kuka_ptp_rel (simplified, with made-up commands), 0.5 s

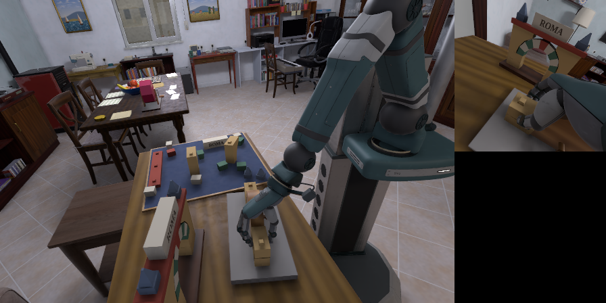R joints 63 27 123 -12 30, 326 -463 85, 33 1 -94, 6 -100 1, 35, tips 15 21 124, 21 70 125, 4 70 125. Torso joints 636. Base. Camera 690 -496 589, -85 -6 -53, -1 100 -9

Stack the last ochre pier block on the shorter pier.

PTP_REL {A1 0.01, A2 0.56, A3 -0.02, A4 -0.53, A5 -0.01}
GRIP(20.3)
SET_thumb({thumb_x -0.5, thumb_y -15.6, thumb_z 3.9})
SET_index({index_x 0.0, index_y 9.1, index_z 2.5})
SET_middle({middle_x -0.2, middle_y 6.1, middle_z 2.3})
